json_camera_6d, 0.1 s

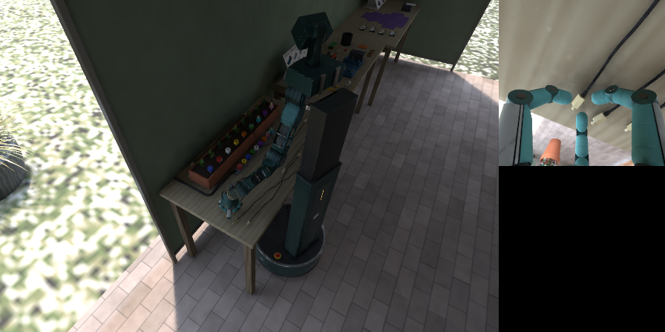R -106 258 1569, -4 74 67, 86 37 -36, 33, tips 0 -25 136, 22 12 136, -21 12 136. Base. Camera 2154, -1 -68 -73
{"arm": {"position": [-0.106, 0.258, 1.569], "rotation": [0.515, -0.558, 0.651, 0.856, 0.372, -0.359], "gripper": 0.033, "thumb": [0.000, -0.025, 0.136], "index": [0.022, 0.012, 0.136], "middle": [-0.021, 0.012, 0.136]}, "base": [0.000, 0.000, 0.000]}

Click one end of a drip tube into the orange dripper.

{"arm": {"position": [-0.106, 0.265, 1.576], "rotation": [0.515, -0.557, 0.652, 0.856, 0.373, -0.357], "gripper": 0.034, "thumb": [0.000, -0.025, 0.137], "index": [0.022, 0.012, 0.136], "middle": [-0.022, 0.012, 0.136]}, "base": [0.000, 0.000, 0.000]}
